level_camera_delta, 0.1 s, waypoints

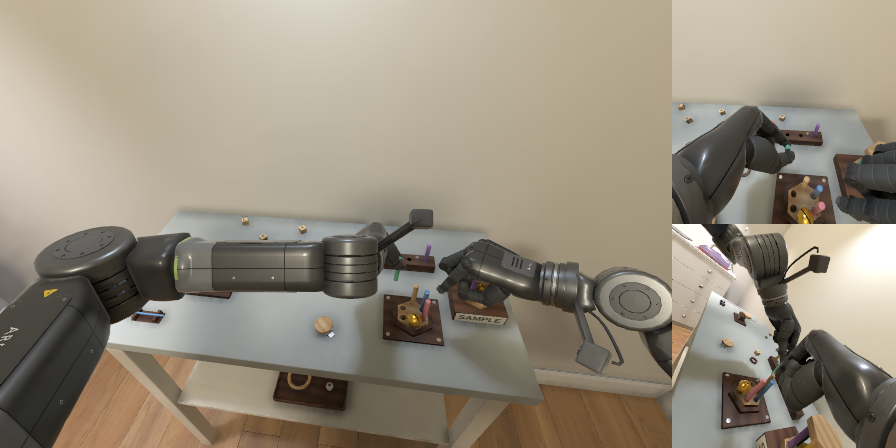R 170 406 316, -48 82 32, -69 -58 43, 0, tips 21 44 80, 17 47 124, 6 44 74, -9 33 67, -22 38 60. L 108 420 392, 56 81 19, 24 6 -97, 0, tips 15 -35 125, 16 -54 126, 6 -43 68, -10 -41 60, -21 -40 55. Base. Head 8 31. Camera 525, -1 64 77, 100 2 0

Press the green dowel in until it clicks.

R501500500499501500500t500500500i500500500m500500501r499500500l500500500 L504512462499509500500t501494498i501506498m500500501r500501501l501501500 B500500500 E497497
